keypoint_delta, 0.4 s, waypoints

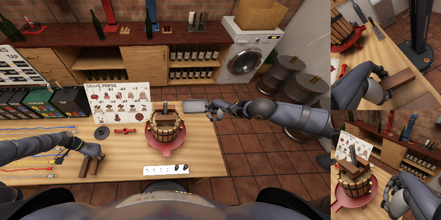R 198 508 315, -38 92 -10, -26 0 97, 0, tips 18 39 106, 20 51 107, 6 44 68, -10 41 61, -21 40 55. L -412 787 187, -9 97 -21, -99 -10 -2, 25, tips 15 -27 124, 24 -67 126, 7 -67 125, -10 -40 61, -21 -39 55. Base. Head 0 55. Camera 831, 0 82 57, 100 0 0

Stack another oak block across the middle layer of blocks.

R500500500502500495500500504t500501500i500498499m500500500r500500500l500500500 L547429538518501498488497497t501484495i499509498m499510497r500499495l500499497 B500500500
